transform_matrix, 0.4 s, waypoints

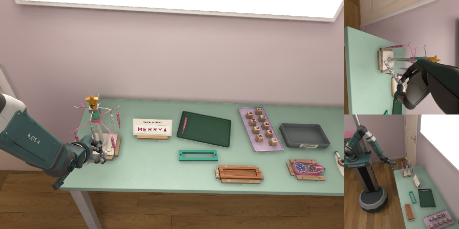R 182 526 174, 55 27 -79, -49 87 -4, 1, tips 18 35 106, 18 58 108, 7 44 67. Base. Camera 398 71 872, -1 69 -72, 100 7 6
matrix: -0.680 -0.486 0.549 0.182 -0.408 0.873 0.267 0.526 -0.609 -0.042 -0.792 0.174; gripper: 0.001; thumb: 0.018 0.035 0.106; index: 0.018 0.058 0.108; middle: 0.007 0.044 0.067
base: 0.000 0.000 0.000

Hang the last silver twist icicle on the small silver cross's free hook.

matrix: -0.681 -0.488 0.546 0.182 -0.409 0.872 0.269 0.526 -0.608 -0.040 -0.793 0.174; gripper: 0.000; thumb: 0.018 0.037 0.106; index: 0.019 0.055 0.107
base: -0.086 0.000 0.002
